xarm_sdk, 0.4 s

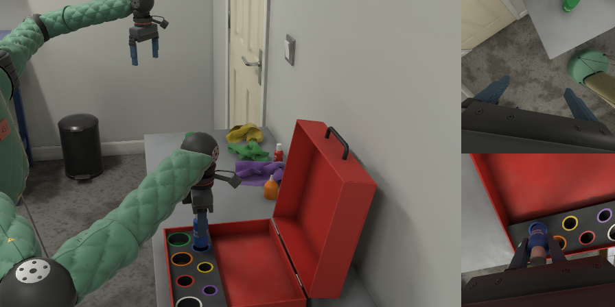R 644 -309 96, 0 0 -100, 0 -100 0, 35. L 539 542 283, 0 0 -100, -64 -77 0, 110. Base. Camera 532 -1376 831, 15 88 -45, 99 -17 1
right.set_servo_cartesian([643.6, -309.4, 95.9, 179.9, 0.2, 0.1])
right.set_gripper_position(269)
left.set_servo_cartesian([538.5, 541.5, 283.4, 179.8, 0.1, -39.9])
left.set_gripper_position(850)
base.move(0.0, 0.0, 0.0)

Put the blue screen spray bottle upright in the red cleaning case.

right.set_servo_cartesian([643.3, -309.5, 85.3, 180.0, 0.1, 0.1])
right.set_gripper_position(239)
left.set_servo_cartesian([538.6, 541.6, 283.4, 179.8, 0.1, -39.9])
base.move(0.0, 0.1, 0.0)
